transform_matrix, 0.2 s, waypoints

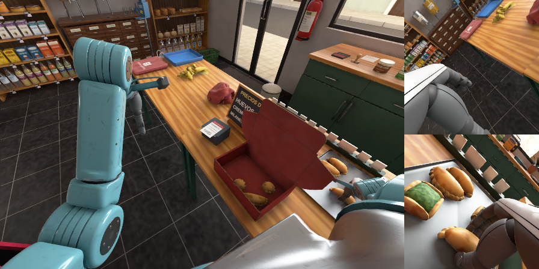R 113 -700 20, 0 -2 -100, 17 -99 2, 37, tips 15 20 124, 21 72 125, 4 73 125. L 510 -26 382, 0 0 -100, -100 0 0, 96, tips 15 12 123, 21 -106 124, 4 -106 125. Base. Head -26 46. Camera 102 -35 687, 63 -30 -72, -43 -90 0
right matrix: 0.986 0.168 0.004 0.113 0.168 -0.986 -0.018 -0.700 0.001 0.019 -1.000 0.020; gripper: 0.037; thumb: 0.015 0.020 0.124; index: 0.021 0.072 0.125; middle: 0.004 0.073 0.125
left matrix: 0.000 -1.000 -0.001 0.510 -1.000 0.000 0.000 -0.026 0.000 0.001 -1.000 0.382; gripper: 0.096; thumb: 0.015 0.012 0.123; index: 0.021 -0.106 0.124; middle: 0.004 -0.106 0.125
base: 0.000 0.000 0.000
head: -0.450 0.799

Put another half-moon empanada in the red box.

right matrix: 0.986 0.168 0.004 0.113 0.168 -0.986 -0.018 -0.700 0.001 0.018 -1.000 0.021; gripper: 0.021; thumb: 0.016 0.032 0.122; index: 0.021 0.063 0.124; middle: 0.004 0.067 0.124
left matrix: 0.000 -1.000 -0.001 0.510 -1.000 0.000 0.000 -0.027 0.000 0.001 -1.000 0.382
